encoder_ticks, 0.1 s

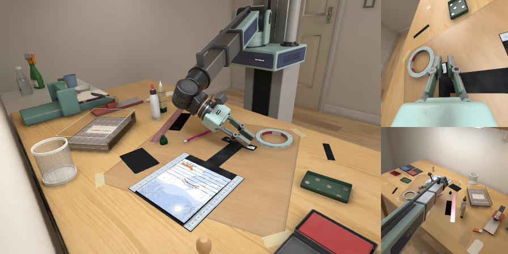R joints -22 77 130 155 61 -84 104, 649 453 38, -33 81 -49, 92 14 -38, 13. Torso joints 582. Camera 1151 822 382, -56 -70 -44, -76 64 -5
1800,2921,130,155,2744,1097,3231,13,582

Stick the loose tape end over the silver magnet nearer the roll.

1787,2939,131,157,2672,1084,3146,16,582
